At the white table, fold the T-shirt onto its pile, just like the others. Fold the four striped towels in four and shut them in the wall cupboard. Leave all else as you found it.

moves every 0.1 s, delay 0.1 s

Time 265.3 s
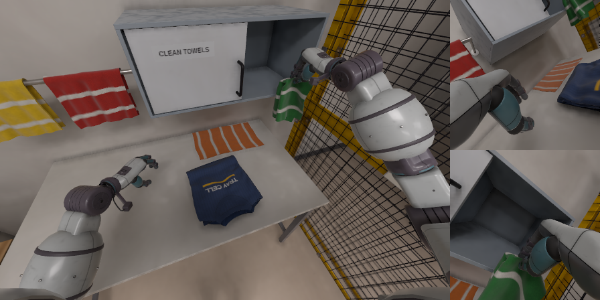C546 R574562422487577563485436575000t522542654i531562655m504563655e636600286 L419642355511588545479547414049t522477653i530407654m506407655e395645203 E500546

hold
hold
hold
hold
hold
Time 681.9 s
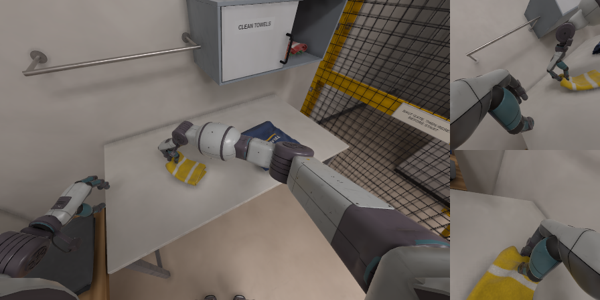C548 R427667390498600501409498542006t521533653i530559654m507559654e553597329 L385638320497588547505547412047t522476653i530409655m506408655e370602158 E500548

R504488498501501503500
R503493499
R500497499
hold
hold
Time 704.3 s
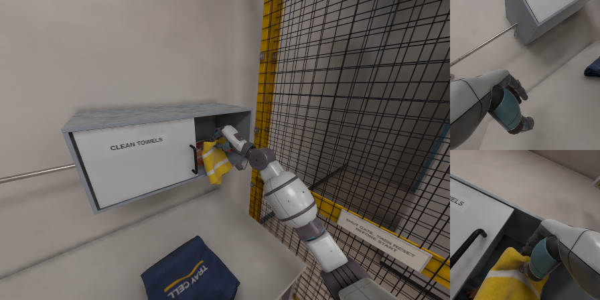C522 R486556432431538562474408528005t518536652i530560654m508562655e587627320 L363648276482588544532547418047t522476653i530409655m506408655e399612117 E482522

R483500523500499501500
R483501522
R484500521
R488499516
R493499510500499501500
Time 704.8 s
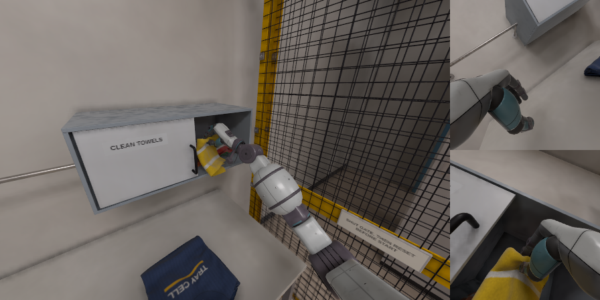C522 R477556443430538561474407528005t518536652i530560654m508562655e581620328 L363648275482588544532547418047t522476653i530409655m506408655e399612117 E482522

R497499504
hold
hold
hold
hold
hold
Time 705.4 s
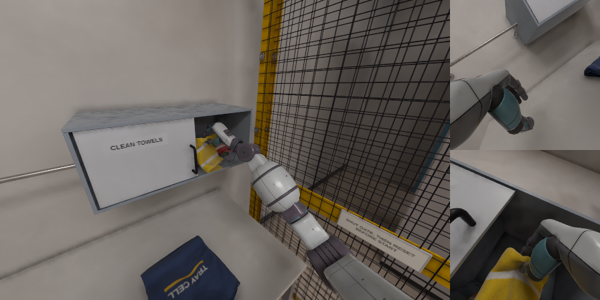C522 R477555444430537561475407528004t518536652i530560654m508562655e581619329 L363648275483588544532547418047t522476653i530409655m506408655e399612117 E482522

R498500503
R495500506500500499500
R491500511499500499500
R488501516498500499500
R485501519498500498500
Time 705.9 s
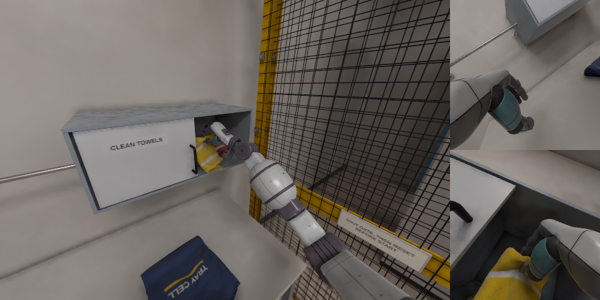C522 R473556449430539560474408529005t518536652i530560654m508562655e577616332 L363648276482588544532547418047t522476653i530409655m506408655e399612117 E482522

R485502519498500498500
R485502519498500498500
R485503518498499499500
R486502518498499498500
R486503518497500497500
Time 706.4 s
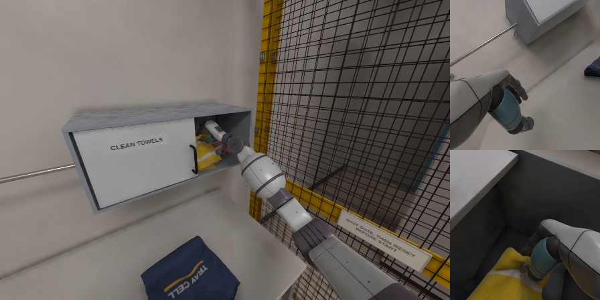C522 R465558459431544557469411533005t518536652i530560654m508562655e570608339 L363648275482588544532547418047t522476653i530409655m506408655e399612117 E482522

R485504519496501497500
R484506519495501496500
R485507519495500495500
R485507518495500494500
R486510517494501494500
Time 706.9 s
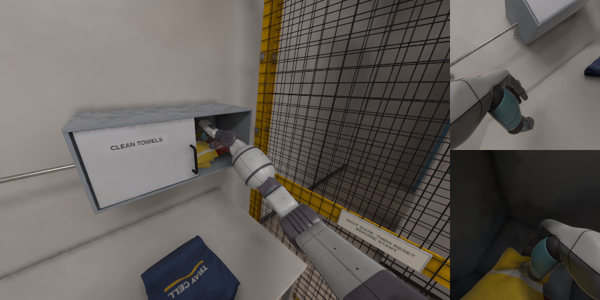C522 R456562470435556552462418541005t518535652i530559654m508561655e560599345 L363648276482588544532547418047t522476653i530409655m506408655e399612117 E482522

R487510516494501495500
R488510515494500495500
R489511513494500494500
R489512512494501493500
R490513512494501493500
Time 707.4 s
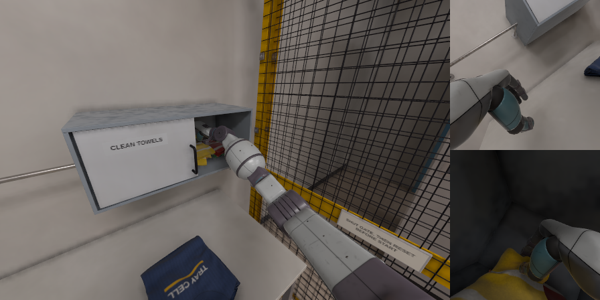C522 R450568477441567546454426550005t518535652i530559654m507561654e550589349 L363648275482588544532547418047t522476653i530409655m506408655e399612117 E482522

R490513510494500494500
R491513509494500495500
R494510506495501496500
R497505503497501497500
R500503502
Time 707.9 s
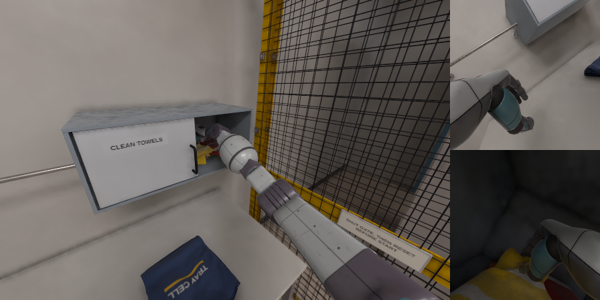C522 R446575480447575539449435556004t518535652i530558654m507561654e543581351 L363648275482588544532547418047t522476653i530409655m506408655e399612117 E482522

R500500501500500499500
hold
hold
R500501500
hold
R501499500
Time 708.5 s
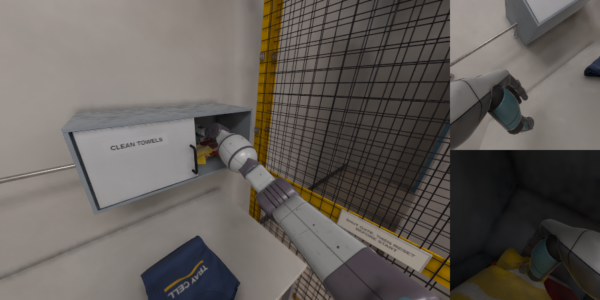C522 R446575480448576539448436556004t518535652i530558654m507561654e543581352 L363648275483588544532547418047t522476653i530409655m506408655e399612117 E482522

R502496498501500501500
R504492496503500503500
R506490494505500504500
R508487492506500505500
R509486490507499506500
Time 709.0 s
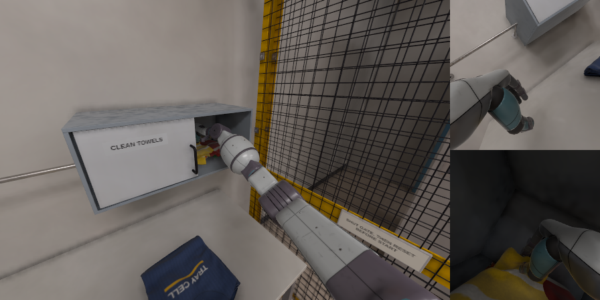C522 R448571479445571543451431553004t518535652i530558654m507561654e548586350 L363648275483588544532547418047t522476653i530409655m506408655e399612117 E482522

R510486489507499506500
R510488488507500506500
R509489487507500506500
R510489486507499507500
R510489485507499507500
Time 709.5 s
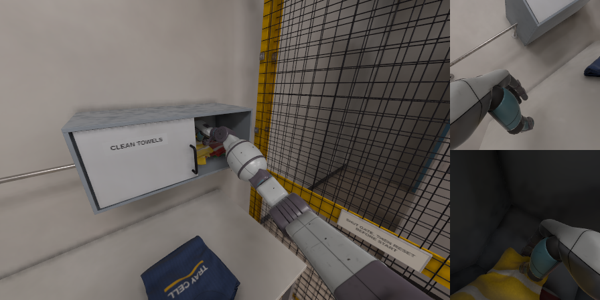C522 R454562472437557552460418542004t518535652i530559654m507561655e556596346 L363648275483588544532547418047t522476653i530409655m506408655e399612117 E482522

R511490485507499507500
R512490484506500507500
R512491483506500507500
R512493483507499506500
R512495483507499506500
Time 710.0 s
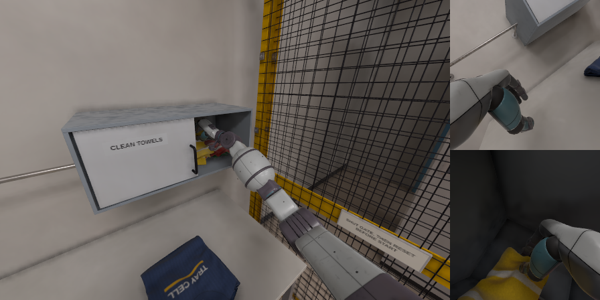C522 R459557464431544558469411532004t518536652i530559654m507561655e563606341 L363648276483588544532547418047t522476653i530409655m506408655e399612117 E482522

R513495483506500505500
R512496483504500504500
R512497482502499503500
R512497482502499502500
R513497482502499502500
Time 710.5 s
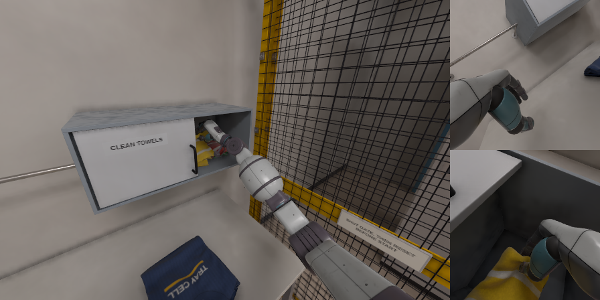C522 R466555455429535561475406525004t518536652i530559654m507561655e571614335 L363648275483588544532547418047t522476653i530409655m506408655e399612117 E482522

R512498481502500502500
R513499481502500502500
R512499482502499502500
R510498485502499502500
R507499489
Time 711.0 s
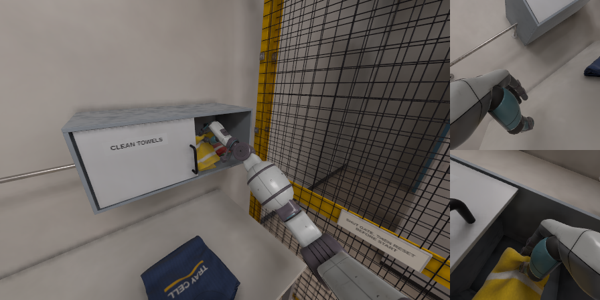C522 R473553445427531562478405522004t518536652i530559654m507561655e578620329 L363648276483588544532547418047t522476653i530409655m506408655e399612117 E482522

R504500494
hold
hold
hold
hold
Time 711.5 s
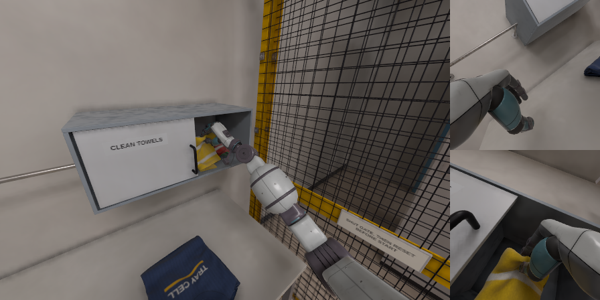C522 R475553443427530562479405521004t518536652i530559654m507561655e580620328 L363648275483588544532547418047t522476653i530409655m506408655e399612117 E482522

R503500496
R507500492
R512499486500501500500
R516499481499501499500
R519501478498501498500
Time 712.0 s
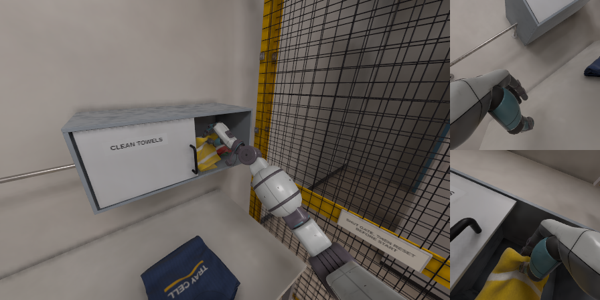C522 R480553437428531562478405522004t518536652i530559654m507561655e583624324 L363648275483588544532547418047t522476653i530409655m506408655e399612117 E482522

R521500477498501498500
R521501477499501498500
R520501477499501498500
R520501478498501498500
R520501478497501498500
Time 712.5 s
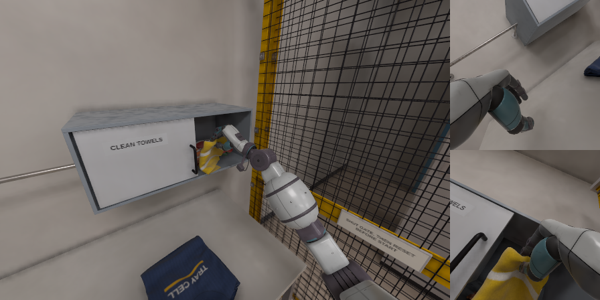C522 R491554425431536563475407525004t518536652i530559654m507561655e590630316 L363648275483588544532547418047t522476653i530409655m506408655e399612117 E482522

R520502477497501497500e512509485
R520503477496501496500
R520504478496502495500
R520503478497502496500
R519506479496501496500
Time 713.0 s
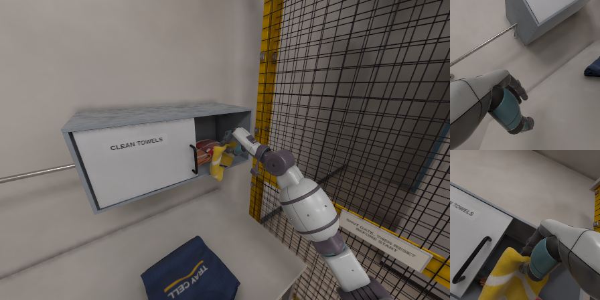C522 R502556412436544563470410532004t518535652i530559654m507561655e598634307 L363648275483588544532547418047t522476653i530409655m506408655e399612117 E482522

R518506480496501496500
R514503485497501497500
R508503491
R503501496499500499500
hold
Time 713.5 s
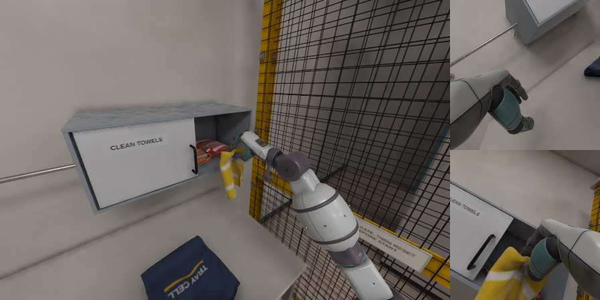C522 R508558405439550562466413536004t518535652i530559654m507561654e605634302 L363648275483588544532547418047t522476653i530409655m506408655e399612117 E482522

hold
hold
hold
hold
hold
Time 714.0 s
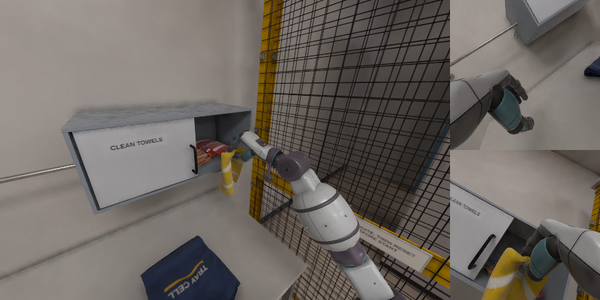C522 R508558405439550561466413536004t518535652i530559654m507561654e605634303 L363648275483588544532547418047t522476653i530409655m506408655e399612117 E482522

hold
hold
hold
hold
hold
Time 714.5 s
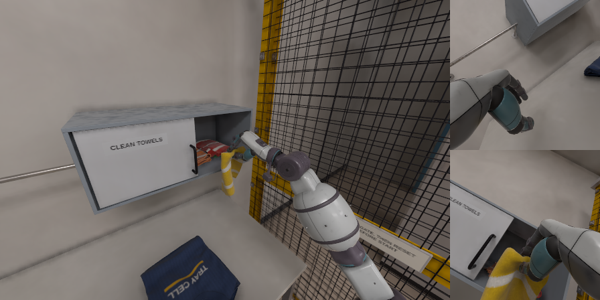C522 R508558405439550561466413536004t518535652i530559654m507561654e605634303 L363648275483588544532547418047t522476653i530409655m506408655e399612117 E482522

hold
hold
hold
hold
hold
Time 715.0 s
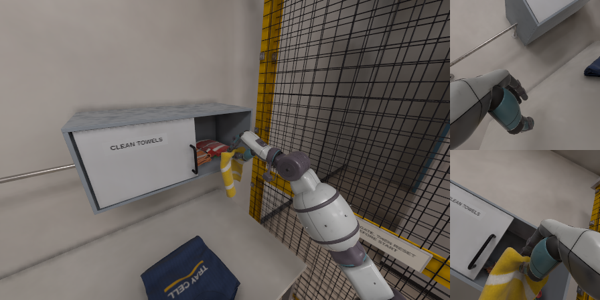C522 R508558405439550561466413536004t518535652i530559654m507561654e605634303 L363648275483588544532547418047t522476653i530409655m506408655e399612117 E482522

hold
R498499502
R494498505
R489497509
R484497513500499500500
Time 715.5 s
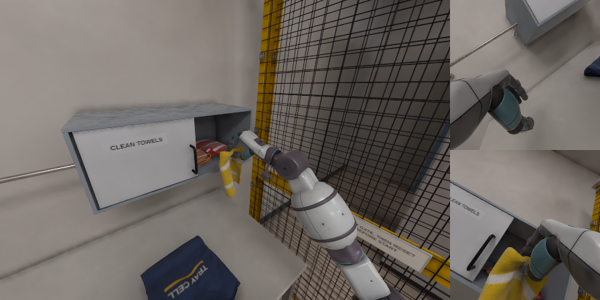C522 R506557407439550561466413536004t518535652i530559654m507561654e602633305 L363648275482588544532547418047t522476653i530409655m506408655e399612117 E482522

R482496515501499501500
R482496516
R482497516501499501500e480499513
R483497516501499501500e481498513
R483499517500499501500
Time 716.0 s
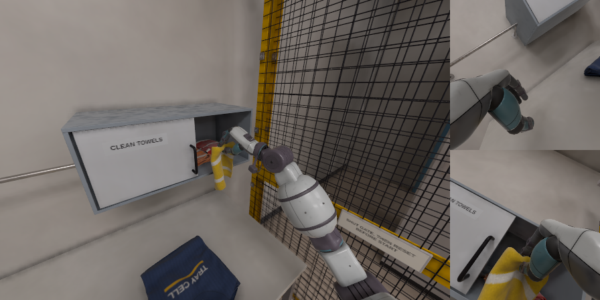C522 R495556417436548560467412535004t518535652i530559654m507561654e593631313 L363648275482588544532547418047t522476653i530409655m506408655e399612117 E482522

R484499518500500502500
R484499518500499501500
R484500518
R485500519499499500500
R485502519498498500500
